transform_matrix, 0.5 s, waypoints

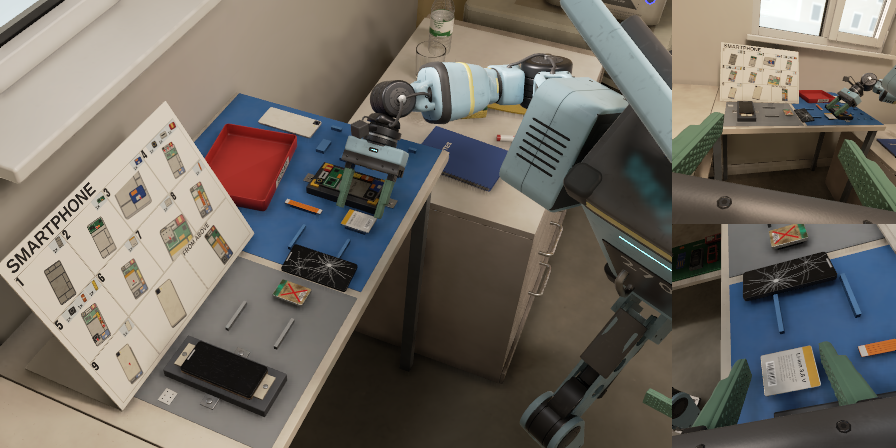R 257 -541 46, 64 30 -71, 42 -91 0, 66. L 411 107 252, 17 -98 -7, -98 -16 -9, 110. Base. Camera 986 257 1081, -45 -54 -71, -76 65 -1
right matrix: 0.642 0.423 0.640 0.257 0.296 -0.906 0.302 -0.541 0.708 -0.005 -0.706 0.046; gripper: 0.066
left matrix: -0.079 -0.982 0.170 0.411 -0.084 -0.163 -0.983 0.107 0.993 -0.092 -0.070 0.252; gripper: 0.110
base: 0.000 0.000 0.000

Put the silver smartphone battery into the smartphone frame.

right matrix: 0.642 0.422 0.640 0.256 0.295 -0.907 0.302 -0.541 0.708 -0.005 -0.706 0.013
